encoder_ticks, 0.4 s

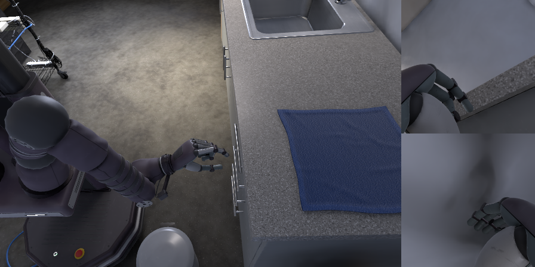R joints 3 -41 22 130 42 33 56, 376 -57 1156, 29 95 -9, 86 -30 -41, 114, tips 15 -24 137, 21 109 141, 4 109 141, -13 110 136, -28 111 118. L joints 37 23 -39 133 32 -92 11, 83 752 850, -7 92 -38, 20 -36 -91, 23, tips 15 -14 140, 15 -70 140, 7 -35 80, -9 -32 71, -22 -31 62. Torso joints 343. Camera 465 734 1489, -61 -6 -79, 0 100 -7
2084,1581,2298,3530,2525,2419,2686,114,15,-24,137,21,109,141,4,109,141,-13,110,136,-28,111,118,2465,2308,1609,3558,2412,998,2169,23,15,-14,140,15,-70,140,7,-35,80,-9,-32,71,-22,-31,62,343

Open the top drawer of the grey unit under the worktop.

2083,1581,2297,3530,2526,2419,2685,114,15,-24,137,21,109,141,4,109,141,-13,110,136,-28,111,118,2500,2480,1636,3465,2539,932,2091,23,15,-15,140,15,-69,141,7,-35,80,-9,-31,70,-22,-31,62,343
